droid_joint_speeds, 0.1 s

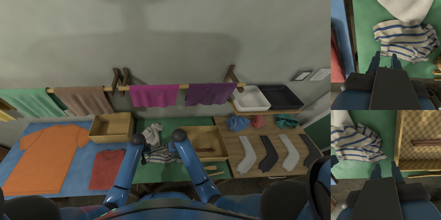R joints -23 -3 108 0 -106 14, 390 -86 891, 0 0 -100, 15 -99 0, 32. L joints -16 -4 101 4 -96 16, 401 107 846, 0 -7 -100, -1 -100 7, 33. Torso joints 765. Base. Head -3 52. Camera 106 -4 1684, 62 -3 -78, -5 -100 0

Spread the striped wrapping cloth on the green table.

[-0.20, 0.03, -0.28, -0.03, 0.23, 0.58, 0.66, -0.04, -0.04, -0.06, 0.00, 0.10, 0.03, 0.65, 0.000, 0.000, 0.000, 0.00, 0.00, 0.00]
